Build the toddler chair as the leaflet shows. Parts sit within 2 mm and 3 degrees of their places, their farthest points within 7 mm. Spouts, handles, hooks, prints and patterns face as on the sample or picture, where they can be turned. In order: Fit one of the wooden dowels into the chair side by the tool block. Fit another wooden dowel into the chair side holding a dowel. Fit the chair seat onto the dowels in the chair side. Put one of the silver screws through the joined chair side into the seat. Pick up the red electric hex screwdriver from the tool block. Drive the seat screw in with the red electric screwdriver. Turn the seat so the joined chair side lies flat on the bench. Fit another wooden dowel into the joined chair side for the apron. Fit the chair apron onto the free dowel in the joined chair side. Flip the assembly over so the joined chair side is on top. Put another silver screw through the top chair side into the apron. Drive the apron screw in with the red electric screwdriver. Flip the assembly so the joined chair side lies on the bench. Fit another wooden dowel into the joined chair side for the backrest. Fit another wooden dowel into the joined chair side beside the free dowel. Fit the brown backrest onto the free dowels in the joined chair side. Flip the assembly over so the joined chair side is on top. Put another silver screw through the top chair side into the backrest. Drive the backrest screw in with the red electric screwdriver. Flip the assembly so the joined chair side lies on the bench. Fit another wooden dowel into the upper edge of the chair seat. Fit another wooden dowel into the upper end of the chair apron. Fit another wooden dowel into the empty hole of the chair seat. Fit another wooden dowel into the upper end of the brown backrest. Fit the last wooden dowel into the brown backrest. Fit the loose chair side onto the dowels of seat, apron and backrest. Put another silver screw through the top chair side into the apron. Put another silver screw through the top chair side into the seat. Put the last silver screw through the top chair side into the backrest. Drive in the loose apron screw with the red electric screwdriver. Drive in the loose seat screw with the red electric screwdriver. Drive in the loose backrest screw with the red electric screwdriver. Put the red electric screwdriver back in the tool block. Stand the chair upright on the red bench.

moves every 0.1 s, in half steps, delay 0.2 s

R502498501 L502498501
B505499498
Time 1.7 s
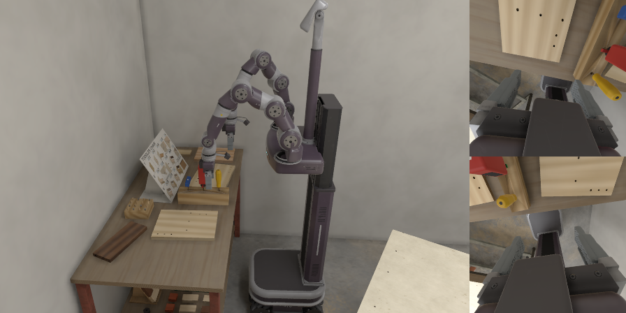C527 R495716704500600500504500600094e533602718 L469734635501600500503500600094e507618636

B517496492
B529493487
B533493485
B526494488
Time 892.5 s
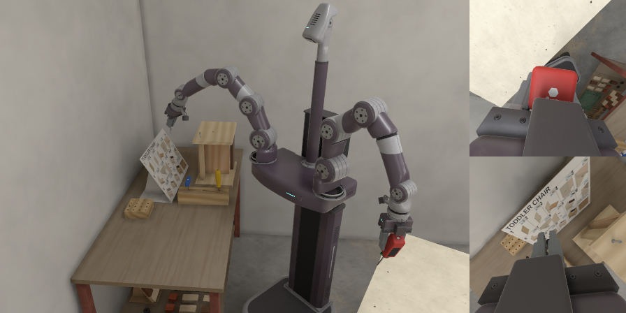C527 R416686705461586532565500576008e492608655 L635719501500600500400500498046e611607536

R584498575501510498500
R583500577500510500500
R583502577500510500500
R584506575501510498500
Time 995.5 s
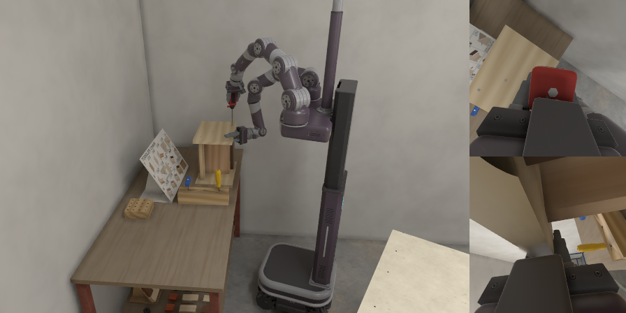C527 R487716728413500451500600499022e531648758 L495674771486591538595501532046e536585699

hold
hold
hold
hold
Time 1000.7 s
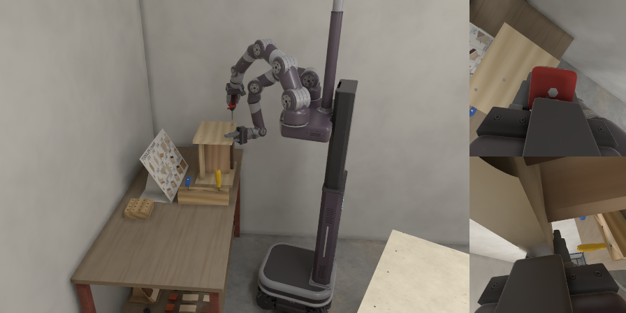C527 R487716728413500451500600499022e531648759 L495677771486591539594500533046e536586699

hold
hold
hold
hold
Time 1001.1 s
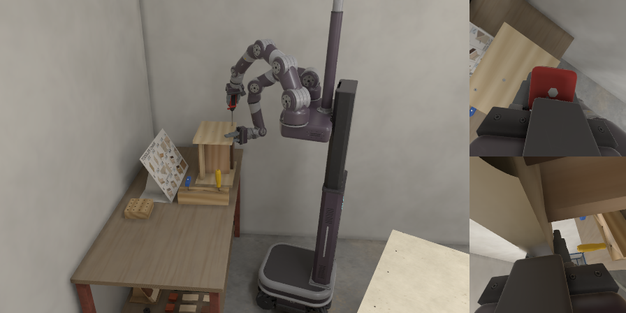C527 R487716728413500451500600499022e531648759 L495678771486591538594500534046e536586700

hold
hold
hold
hold
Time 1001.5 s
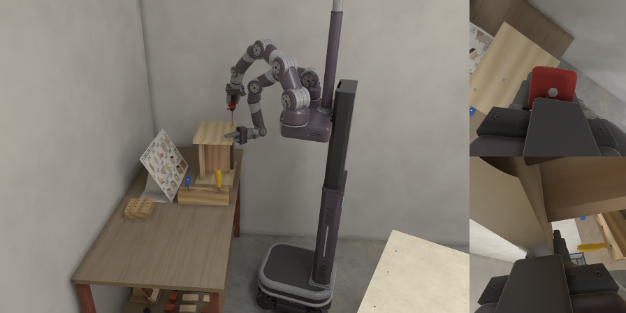C527 R487716728413500451500600499022e531648758 L495678771486591538594500534046e536587700

hold
hold
hold
hold
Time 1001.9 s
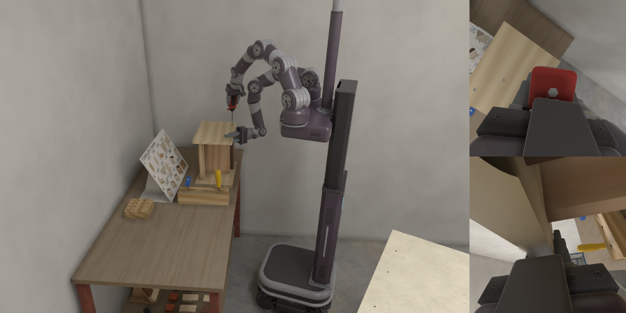C527 R486716728413500451500600499022e531648758 L495678771486591538594500534046e536587700

hold
hold
L502502497
L502504497
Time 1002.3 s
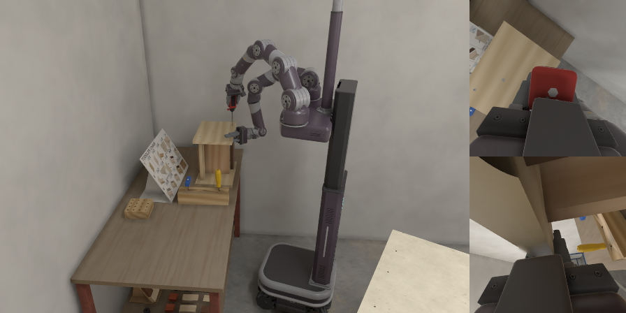C527 R486716728413500451500600499022e531648758 L495679771486591538594500534046e536587700

hold
hold
hold
L503506495
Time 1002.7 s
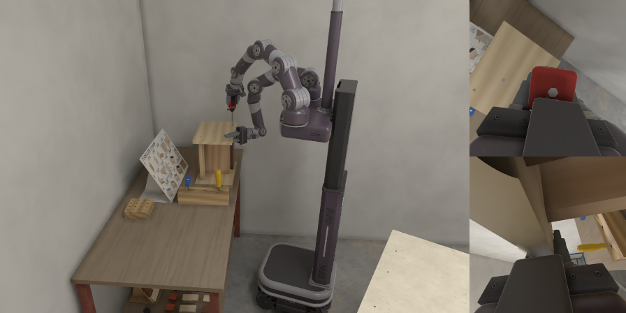C527 R486716728413500451500600499022e531648758 L495679771486591538594500534046e536587700

hold
hold
L502506497
hold
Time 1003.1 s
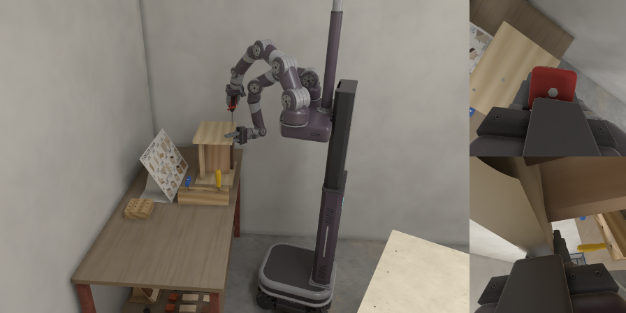C527 R486716728413500451500600499022e531648758 L495679771486591538594500534046e536587700

L502508497
hold
hold
L502510497
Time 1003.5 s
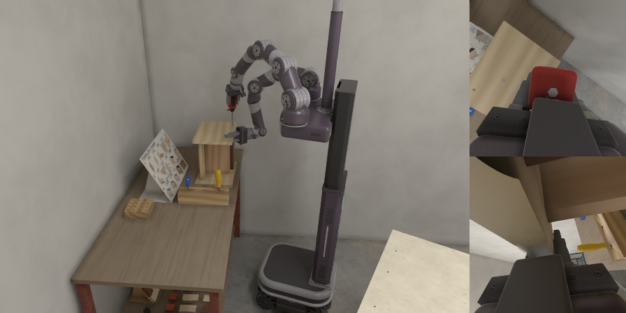C527 R486716728413500451500600499022e531648758 L495679771486591538594500534046e536587700

hold
hold
hold
L504510498
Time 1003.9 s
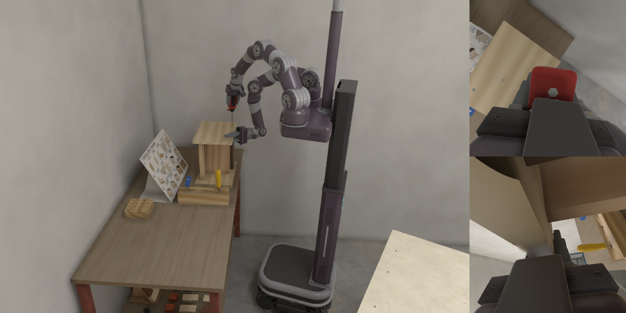C527 R486716728413500451500600499022e531648758 L495679771486591538594500534046e535587700

L504512498
hold
L502512497
hold
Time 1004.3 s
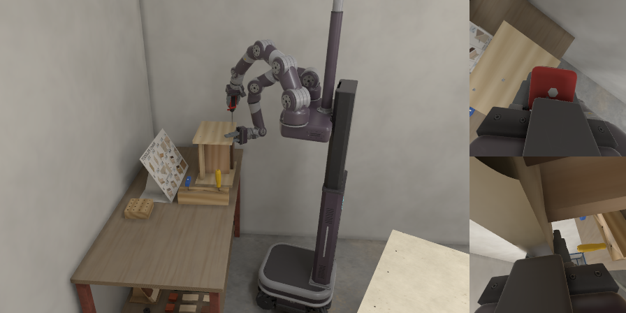C527 R486716727413500451500600499022e531648759 L495679771486591538594500534046e536587700

L502514497
hold
hold
hold
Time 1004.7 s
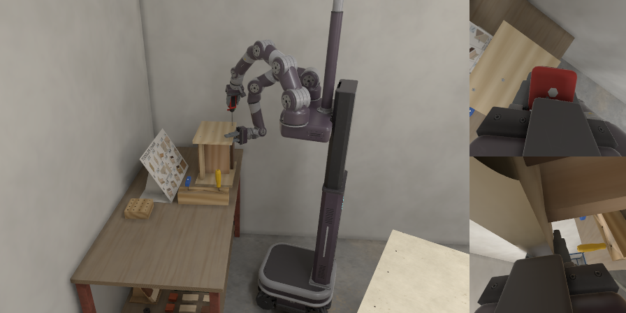C527 R486716727413500451500600499022e531648759 L495680771486591538594500534046e535587700

L504514498
hold
L502516497
hold
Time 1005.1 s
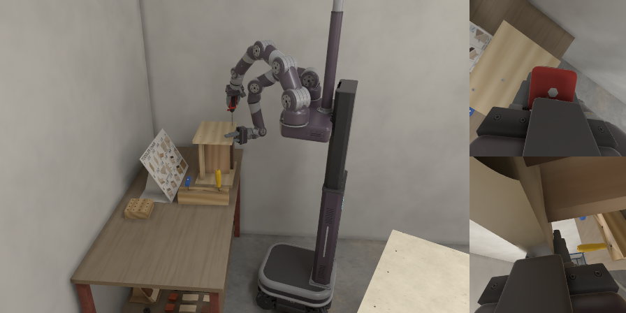C527 R486716727413500451500600499022e531648759 L495680771486591538594500534046e535588700

hold
hold
hold
hold
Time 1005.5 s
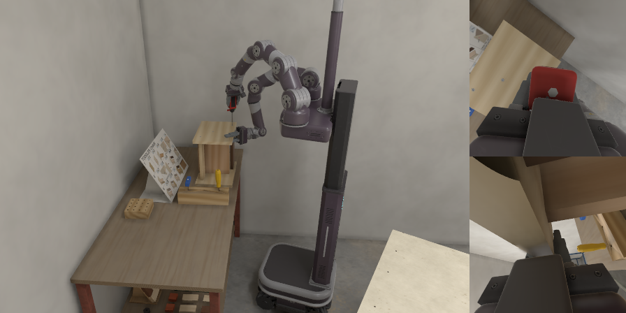C527 R486716727413500451500600499022e531648759 L495680771486591538594500534046e535588700

hold
hold
hold
hold
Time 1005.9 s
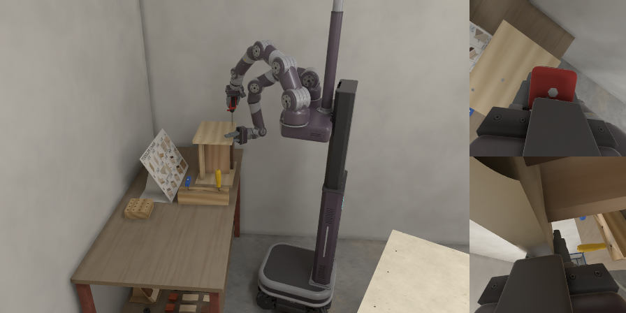C527 R486716727413500451500600499022e531648759 L495680771486591538594500534046e535588700

hold
hold
hold
hold
